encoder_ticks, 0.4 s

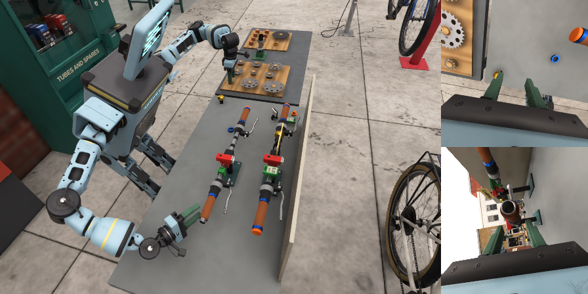R joints 86 81 -85 86 13 58 -34, 515 -401 129, 50 87 -4, 3 -6 -100, 46. L joints 153 71 -111 114 -75 96 42, 430 377 221, 0 -1 -100, 1 -100 1, 46. Torso joints 389. Base. Camera 801 -831 987, -25 65 -72, 95 30 -6
3023,2971,1084,3026,2190,2707,1657,46,3789,2861,783,3346,1191,3142,2527,46,389,0,0,2048

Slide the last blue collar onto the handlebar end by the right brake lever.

3055,3007,1114,3256,1952,2504,1625,46,3789,2861,783,3346,1191,3142,2527,46,389,0,0,2048
